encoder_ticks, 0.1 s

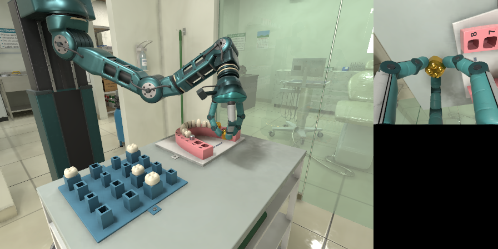R joints -22 58 65 -43 -104 -124, 638 138 111, 4 -5 -100, -61 79 -6, 27, tips 0 -22 151, 19 11 152, -19 11 152. Torso joints 585. Base. Camera 875 -359 321, -58 75 -32, 79 61 -2
1796,2707,2790,1555,864,641,27,0,-22,151,19,11,152,-19,11,152,585,0,0,2048

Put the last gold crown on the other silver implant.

1775,2624,3004,1579,817,485,13,0,-9,145,-1,0,141,-1,1,142,585,0,0,2048
